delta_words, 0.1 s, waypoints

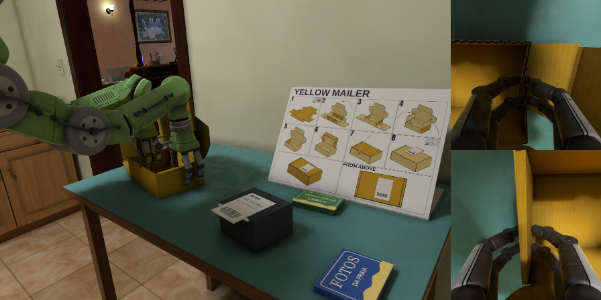R -135 351 888, 4 100 3, -60 0 80, 14, tips 18 -13 147, 18 16 146, -18 16 147, -18 -16 146. L -289 347 1049, 1 100 1, -58 0 81, 0, tips 18 1 145, 18 -15 144, -18 -8 141, -18 9 140. Base. Camera 388, -2 29 96, 100 8 0

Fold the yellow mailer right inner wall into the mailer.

R right 1 near 1 tipaway 0 close 14t500524486i500463479m500462477r500535480 L up 4 near 1 tipaway 0 open 2t500501499i500498500m500498500r500501500 B500500500
